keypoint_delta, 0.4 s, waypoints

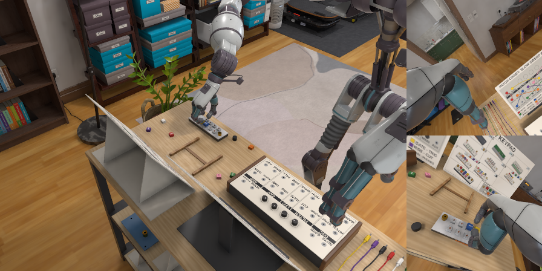R -3 889 1115, 0 100 0, -80 0 -60, 7, tips 24 39 133, 27 78 136, 9 54 92. L 263 453 369, 0 100 0, 86 0 51, 119, tips 22 14 152, 30 -130 154, 6 -130 154. Base. Camera 936, -1 66 75, 100 1 0

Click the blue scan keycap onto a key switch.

R495501492504500503497500497t500499500i500499500m500500500 L500500500500500500500501500 B500500500
